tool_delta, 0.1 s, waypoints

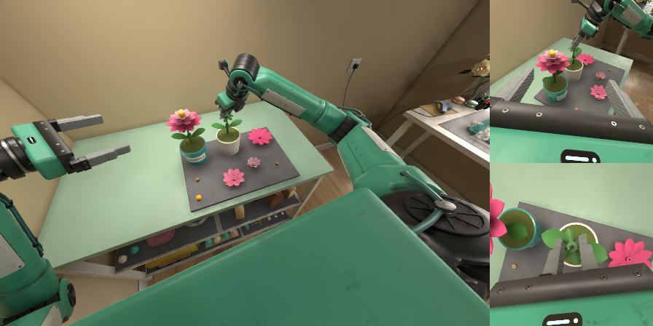R -74 385 546, -35 87 34, 70 0 72, 22. L -305 249 277, 59 29 75, 75 14 -65, 110. Camera 1398, 0 79 61, 100 0 0

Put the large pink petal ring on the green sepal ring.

R499500495500500500500 L500500500500500500500
